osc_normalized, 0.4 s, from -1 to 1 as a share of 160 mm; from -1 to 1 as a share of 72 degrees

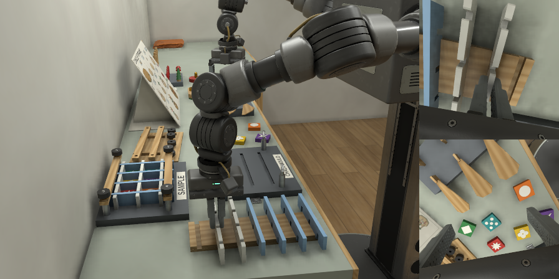R 440 -309 924, 0 0 -100, -87 50 0, 110. L 613 348 800, 0 0 -100, 100 -8 0, 7. Base. Camera 735 1076 1304, -14 -91 -39, -98 17 -4

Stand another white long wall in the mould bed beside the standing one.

[0.000, 0.000, 0.000, 0.000, 0.000, 0.000, -1.00, -0.009, -0.015, 0.238, 0.000, 0.000, 0.000, 1.00, 0.000, 0.000, 0.000]
